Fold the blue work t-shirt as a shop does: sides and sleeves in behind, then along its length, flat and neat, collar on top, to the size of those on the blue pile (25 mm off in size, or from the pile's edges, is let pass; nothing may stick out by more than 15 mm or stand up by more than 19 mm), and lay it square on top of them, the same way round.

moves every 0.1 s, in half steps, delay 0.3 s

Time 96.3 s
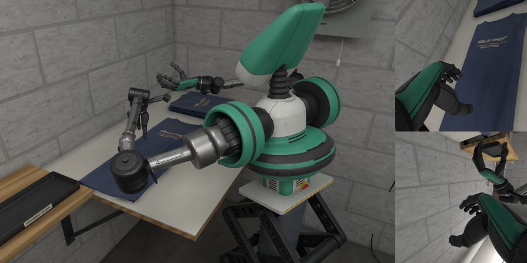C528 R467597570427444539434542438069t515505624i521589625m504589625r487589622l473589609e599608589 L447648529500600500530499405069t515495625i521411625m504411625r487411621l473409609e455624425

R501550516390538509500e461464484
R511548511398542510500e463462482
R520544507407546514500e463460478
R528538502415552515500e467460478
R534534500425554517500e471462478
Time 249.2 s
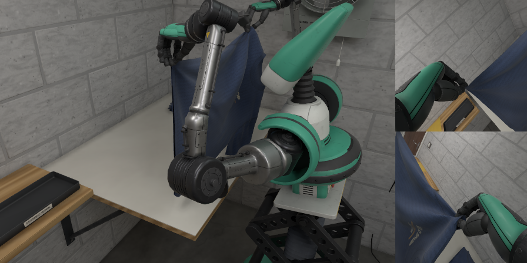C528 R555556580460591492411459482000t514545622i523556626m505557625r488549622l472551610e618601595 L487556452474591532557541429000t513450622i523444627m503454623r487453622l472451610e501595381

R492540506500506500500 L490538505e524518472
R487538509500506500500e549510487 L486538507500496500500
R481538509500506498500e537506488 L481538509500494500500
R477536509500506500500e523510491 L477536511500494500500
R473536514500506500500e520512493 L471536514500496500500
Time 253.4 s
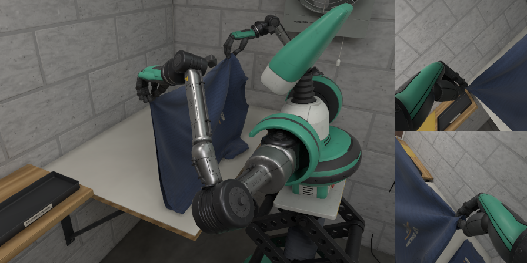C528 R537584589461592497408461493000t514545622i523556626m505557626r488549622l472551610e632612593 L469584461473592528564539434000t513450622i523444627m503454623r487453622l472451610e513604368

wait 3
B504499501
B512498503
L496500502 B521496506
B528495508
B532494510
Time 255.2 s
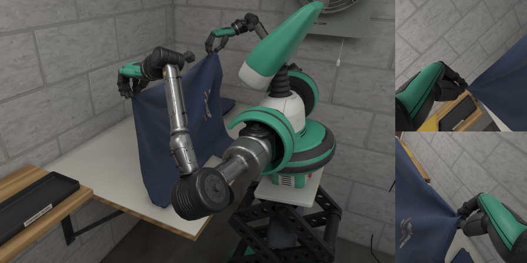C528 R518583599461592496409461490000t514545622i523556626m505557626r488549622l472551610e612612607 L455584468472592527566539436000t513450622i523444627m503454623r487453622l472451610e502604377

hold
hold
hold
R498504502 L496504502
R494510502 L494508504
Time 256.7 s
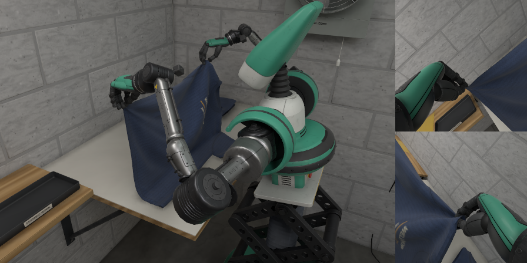C528 R510596604460592497409460493000t514545622i523556626m505557626r488549622l472551610e615617606 L446596473470592527568540439000t513450622i523444627m503454623r487453622l472451610e503604377

R469548516500504502500 L463548520
R467548518500504502500 L463550518500496502500
R467548516500506502500 L465548518502496502500
R469548516 L465548518502494502500
R469548516500504502500 L463548518
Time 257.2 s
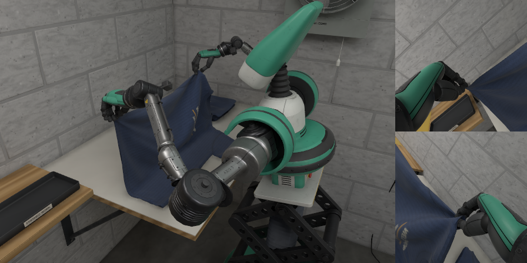C528 R501610608459591498409459497000t514545622i523556626m505557626r488549622l472551610e613623606 L436609479468591526570541442000t513450622i523444627m503454623r487453622l472451610e499607379

R467548518500506504500 L463550520500496502500
R467548518 L463548520500494502500
R467546518500504502500 L465548520
R465544518502506502500 L465548520502496504500
R465546518502506504500 L463548518502494504500
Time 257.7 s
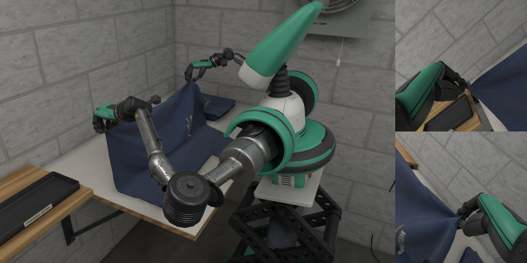C528 R492623613457590500410457501000t514545622i523556626m505557626r488549622l472551610e609629605 L426622484466591526572543445000t513450622i523444627m503454623r487453622l472451610e494612383

R465546516500504504500 L463548518e481518523
R467546518500504504500 L463548520502496502500
R465544518500506504500 L463546520502494504500
R465544518500506504500 L465548518502494504500
R465544518500506504500 L465548518502494504500
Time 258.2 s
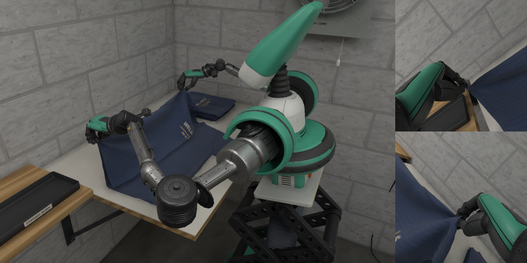C528 R483637618455589502411455504000t514545622i523556626m505557626r488549622l472551610e602637604 L415636489464590526573544448000t513450622i523444627m503454623r487453622l472451610e489618389

R465544518502506504500 L463546520502496504500
R465544518502504504500 L465546520500496504500
R465542518500504504500 L465544518500494504500
R467536518500504504500 L469542516
R471532516502504502500 L473536514502496502500
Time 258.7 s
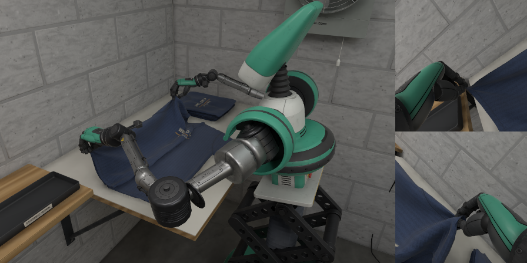C528 R473649624453588505412453508000t514545622i523556626m505557626r488549622l472551610e595643601 L405649495460588526574547453000t513450622i523444627m503454623r487453622l472451610e484626397

R477528511502504502500 L477530511502496502500
R481522509500504502500 L481524511
R488514507 L486516507500498502500
R492508504500502502500 L492508502
L498502502502498502500
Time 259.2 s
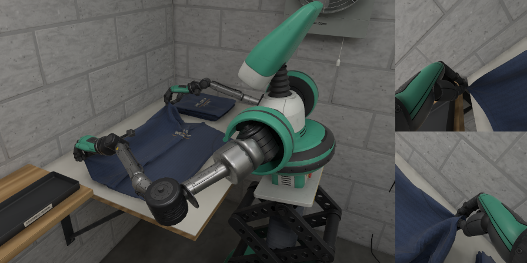C528 R465659628451587506414451511000t514545622i523556626m505557626r488549622l472551610e587647598 L397659499458587525575549456000t513450622i523444627m503454623r487453622l472451610e482632405

hold
hold
hold
hold
hold
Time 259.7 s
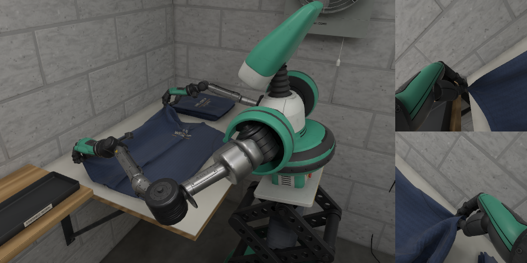C528 R462662629450587507414450512000t514545622i523556626m505557626r488549622l472551610e585648597 L395662500456586525575550457000t513450622i523444627m503454623r487453622l472451610e481634407

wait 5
R496504504 L496504502
R490510507 L490510505
R485516509 L483518509
R479522511500500498500 L479522511498498498500
R475526514 L477524511
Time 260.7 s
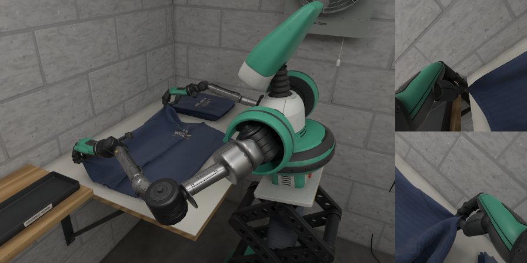C528 R462662629450587507414450512000t514545622i523556626m505557626r488549622l472551610e584648597 L394662501456586525575550457000t513450622i523444627m503454623r487453622l472451610e481634407

R475526514 L475524512
R477524513 L475526512500498500500e492504529
R477526515502500498500 L475528512
R477526515 L477526513500498498500
R475526514 L477526513
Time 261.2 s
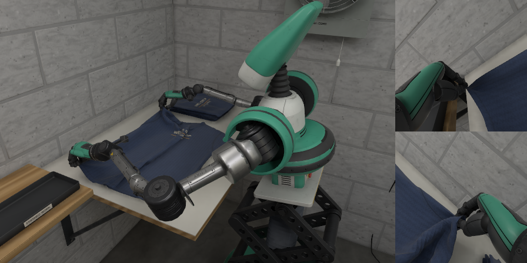C528 R456669632451587506414451512000t514545622i523556626m505557626r488549622l472551610e577649595 L388668503457587524576549457000t513450622i523444627m503454623r487453622l472451610e479637414

R475524514500502500500 L477526511498498500500
R479524515500502498500 L477524509498498500500
R483518511 L482518507500498500500
R488512507 L488512505
L494506502
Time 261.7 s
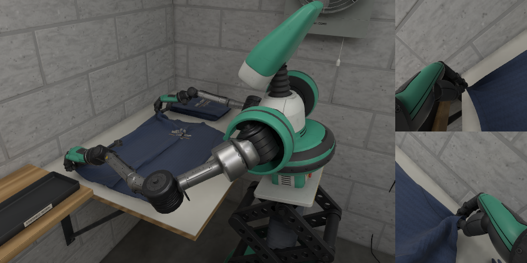C528 R450676636453588507413452512000t514545622i523556626m505557626r488549622l472551610e567648592 L382676507458588522577547458000t513450622i523444627m503454623r487453622l472451610e477638423

hold
hold
hold
R500500500
hold
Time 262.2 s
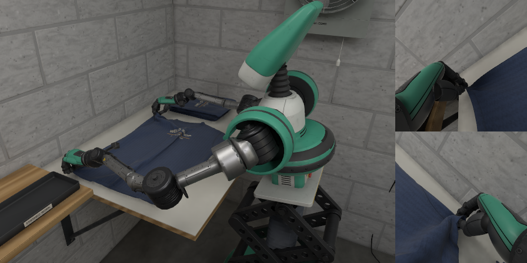C528 R447679638453588507413453512000t514545622i523556626m505557626r488549622l472551610e563646591 L379679508458588522578547459000t513450622i523444627m503454623r487453622l472451610e477639427

hold
R498498502i496477489 L500498500t507467479i495529486
R496498502t504519490i497487494m499496497r499508501l499507502 L496498502t505480489i497518493m502498500r499492502l498493502
R494498504500502498500t502490501i498510500m499514500r499522502l498521503 L494498504500500498500t502514502i498491501m500480504r499478502l497476503
R492500504t501466503i499523500m499524500r499531501l500533500 L492498504t502534503i498472499m499466504r500466501l500465500
R492498504500504498500t502459503i499529500m500522500r500529499l501524499 L492498504t501543502m498464502r500469499l502470498
R492498502i500524500m500518500r501518498l501514498 L492498504498500498500t500537500i497481497m501478499r501482498l503483497
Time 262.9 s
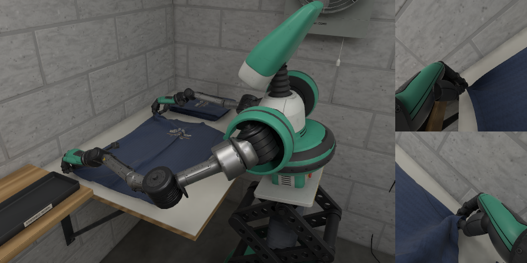C528 R447679638453588507413453512000t513545621i522557626m504558625r487553622l471555611e562646590 L378679508458588522578547459000t514450622i525444627m503452623r487449623l471447611e477639427

R492498502500504498500t500487499i500511499l502508498 L492498504t500517499i499490498m502490498r501491498l502492498
R492498504500504498500t500498500 L492498502
R494498504500504498500m500501500l501504499 L494498504500500498500i500497500
R496496502500504498500 L496496502m500499500
R498498500500504498500
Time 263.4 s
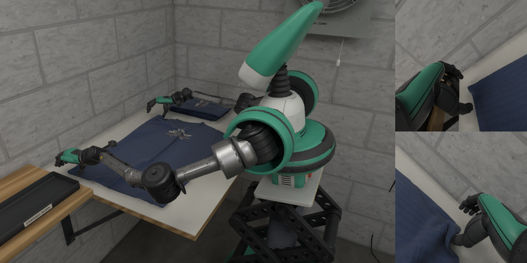C528 R445679639456589508412455515065t515506624i521587625m504586626r487586622l472586610e559644590 L376679509460589521579545458063t515493624i521415625m504415625r487414622l472412610e476637431

R498496498500504498500 L500498500498500498500
R500496500500504498500 L500494500
R502492500500504498500 L500490500498500498500
R502488498500502498500 L500488498
R502486498500502498500 L502486498500500498500
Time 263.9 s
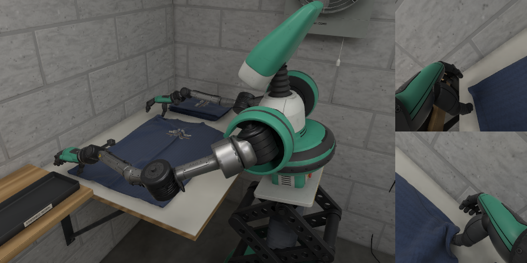C528 R444679640457590509412456519065t515507625i521587625m504587626r487587622l472589609e557643590 L375679510461590520579544458065t515494624i521413625m504414625r487413622l472411609e475636432

R504486500500502498500 L504486498500500496500
R504486498500502498500 L504486500
R502490498498502498500 L504488500498500498500
R502492498 L502492498
hold
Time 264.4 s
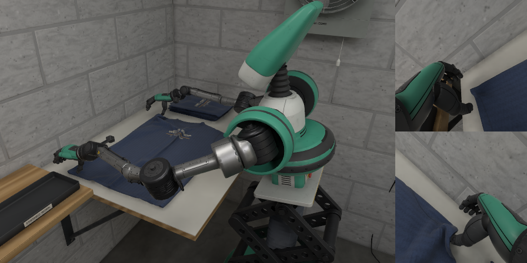C528 R444676640459591510412458521065t515507625i521587625m504587626r487587622l472589609e559642591 L376676510463591520580542457065t515493624i521413625m504414625r487413622l472411609e474634432

L500498500
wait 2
R500490500500502498500t500498500i500502501m500502500r500502500l500502499 L500490500500500498500t500502500i500498500m500498500r500498500l500498499
R502480500500504496500 L502482500500500496500
R504464500500506492500i500501500 L506468498498500494500
R506456498497506490500 L508462496496500492500
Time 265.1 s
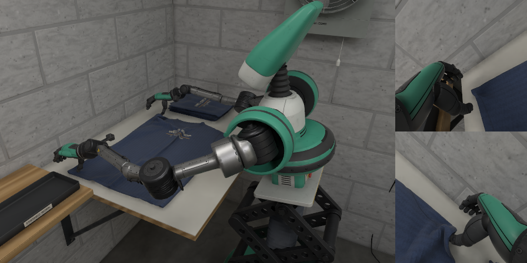C528 R444674639460591509411459522065t515507625i521587625m504587626r487587622l472589609e559642591 L376674510464591519581541457065t515493624i521413625m504414625r487413622l472411609e474634431

R510458497497508488500 L510462495493500490500l499497499
R512468495497508488500 L514470495493500488500
R516480495495508488500 L518482497493500488500
R522492495495508486500 L522494495493500488500
R530498494495508486500 L526500492493500486500
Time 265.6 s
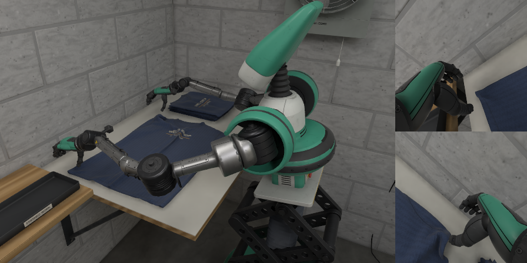C528 R446666639467594510410466527068t515505625i521588625m504588625r487589622l473588610e559638593 L378667509470594516583534456069t515495624i521411625m504412625r487411622l473412610e473629431

R536500494495510486500 L532498492493500486500
R544500493493510486500 L537498490493500486500e499488480
R550500491493508486500e533498518 L543498489493500486500
R556500491495508486500 L547498489493500486500
R560498490495508486500 L551498489493500486500
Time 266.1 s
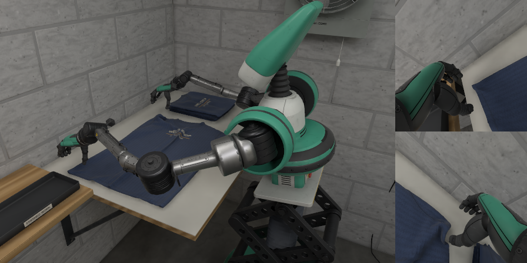C528 R453664637479598508409478536068t515505625i521588625m504588625r487589622l473587610e562638595 L384665507481598510586522454069t515495624i521411625m504412625r487411622l473412609e472627428

R564500492493508486500 L553500487493500488500
R560500492493508488500 L549500487495500488500
R548500493495506490500 L537500490495500490500
R532500494498502492500 L526500494
R516500497498500496500 L514500499498500496500
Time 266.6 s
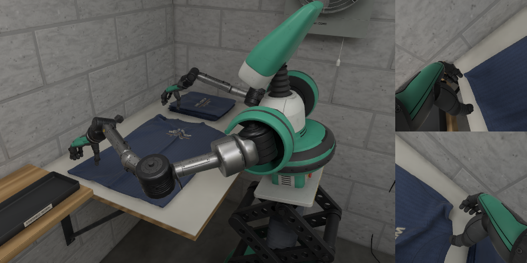C528 R468663635492600504411491544068t515505625i521588625m504588625r487589622l473587610e573638600 L398665504492600504588509453069t515495624i521411625m504412625r487411622l473412609e473625421

hold
L500498500
hold
R498498500
R492498502500498502500 L498502500
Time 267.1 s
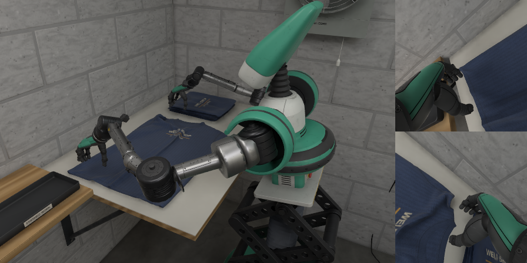C528 R476664634497600502412496547068t515505625i521588625m504588625r487589622l473587610e579638601 L404665502497600501588504453069t515495624i521411625m504412625r487411622l473412609e474625419

R482500507502496504500 L496508502
R471504514502492506500 L494516504502500500500
R461506518502490508500 L492520504
R457508517505488510500 L492522506
R459514517505486512500 L492524506500500498500
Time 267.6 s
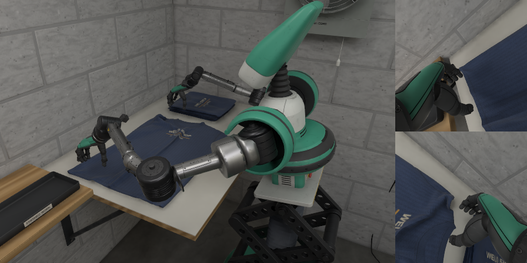C528 R474664635495600502411495545068t515505625i521588625m504588625r487589622l473587610e577638601 L404666502497600501588503453069t515495624i521411625m504412625r487411622l473412609e474625419

R465518516505486512500 L490524507
R469520516505488512500 L492524506502500498500
R475520512505488512500 L492524506
R481522509505488512500 L490522505
R482528507505490510500 L490522507
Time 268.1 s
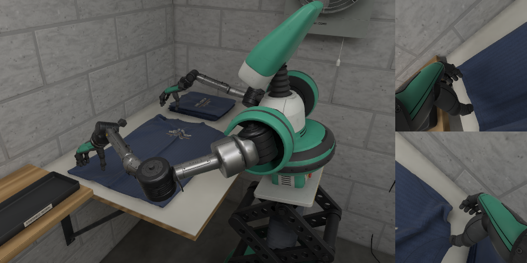C528 R463667639487599504407486534068t515505625i521588625m504588625r487589622l473587610e569638598 L401672504498600502588503453069t515495624i521411625m504412625r487411622l473412609e474628422

R486534507502494506500 L492524506502500500500
R490538505500494506500 L492524506
R492540504502494506500 L492520504
R496534502 L494514504500500498500
R498522500500498502500 L496510502
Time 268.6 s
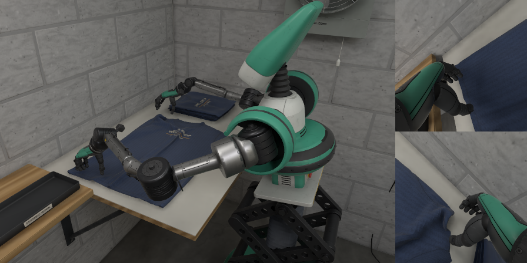C528 R457674642478597506406477525068t515505625i521588625m504588625r487589622l473587610e565640595 L399678506499600503589502454069t515495624i521411625m504412625r487411622l473412609e474630426

R500510502
R500502500500500502500 L500500500
hold
hold
R500502500
